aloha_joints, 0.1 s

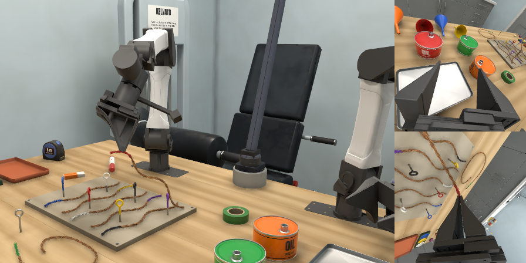R joints 27 -13 113 42 104 73, 376 -139 968, 63 5 -77, 59 62 51, 3. L joints -63 7 140 61 20 70, 296 380 920, 77 -57 -30, -55 -82 15, 75. Camera 1006 501 1208, -80 -55 -22, -57 82 1
[-1.100, 0.116, 2.445, 1.065, 0.346, 1.221, 1.00, 0.475, -0.218, 1.980, 0.736, 1.822, 1.271, 0.04]

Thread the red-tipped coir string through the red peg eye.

[-1.100, 0.116, 2.445, 1.065, 0.346, 1.221, 1.00, 0.515, -0.182, 1.993, 0.753, 1.920, 1.334, 0.00]
